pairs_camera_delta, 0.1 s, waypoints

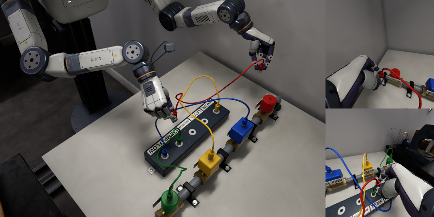R 35 22 791, 53 62 58, -1 69 -72, 2, tips 14 34 124, 16 59 125, 7 45 63, -10 43 56, -22 42 51. L 346 -149 888, 8 92 37, -99 4 12, 3, tips 14 -34 124, 16 -58 126, 6 -45 62, -11 -43 56, -22 -42 51. Base. Camera 807, 0 -64 -76

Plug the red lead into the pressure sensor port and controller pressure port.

R: position x=+29 y=+9 z=+43 rotation rx=+0.7 ry=+1.3 rz=-0.4 grip=-2 thumb thumb_x=+6 thumb_y=+26 thumb_z=-11 index index_x=+4 index_y=-25 index_z=-12 middle middle_x=+0 middle_y=+0 middle_z=+0 ring ring_x=+0 ring_y=+0 ring_z=+0 little little_x=+0 little_y=+0 little_z=+0 | L: position x=+33 y=+22 z=-19 rotation rx=-7.3 ry=-5.4 rz=+1.0 grip=-3 thumb thumb_x=+6 thumb_y=-29 thumb_z=-12 index index_x=+6 index_y=+29 index_z=-14 middle middle_x=+0 middle_y=+0 middle_z=+0 ring ring_x=+0 ring_y=+0 ring_z=+0 little little_x=+0 little_y=+0 little_z=+0 | base forward=+0 left=+0 turn_left=+0.0
